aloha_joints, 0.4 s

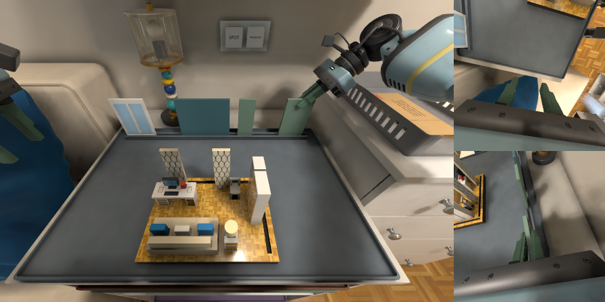R joints 131 33 -90 48 -50 86 -73, 673 -221 144, 0 64 -77, 100 0 0, 8. L joints -25 112 85 111 -69 108 -43, 431 358 197, 1 0 -100, -100 0 -1, 45. Torso joints 317. Base. Head 0 45. Camera 223 0 390, 71 0 -71, 0 -100 0
[-0.439, 1.961, 1.482, 1.945, -1.211, 1.882, -0.756, 0.41, 2.284, 0.573, -1.568, 0.839, -0.865, 1.505, -1.278, 0.07, 0.317, 0.000, 0.000, 0.000, 0.000, 0.787]

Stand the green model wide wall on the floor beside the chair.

[-0.438, 1.960, 1.483, 1.946, -1.211, 1.882, -0.756, 0.41, 2.308, 0.567, -1.562, 0.831, -0.864, 1.527, -1.261, 0.04, 0.317, 0.000, 0.000, 0.000, 0.000, 0.786]
